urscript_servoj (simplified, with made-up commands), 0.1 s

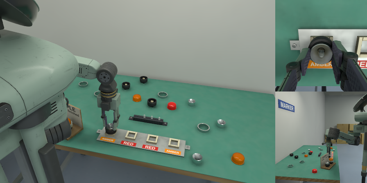R joints -71 106 84 141 75 81 -85, 525 -10 62, 0 0 -100, 26 -97 0, 36. Torso joints 604. Base. Camera -114 -499 716, 74 41 -52, 49 -87 1
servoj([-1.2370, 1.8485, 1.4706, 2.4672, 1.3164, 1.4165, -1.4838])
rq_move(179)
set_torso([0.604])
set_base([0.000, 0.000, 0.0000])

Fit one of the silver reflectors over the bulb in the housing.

servoj([-1.2376, 1.8494, 1.4674, 2.4667, 1.3134, 1.4179, -1.4833])
rq_move(129)
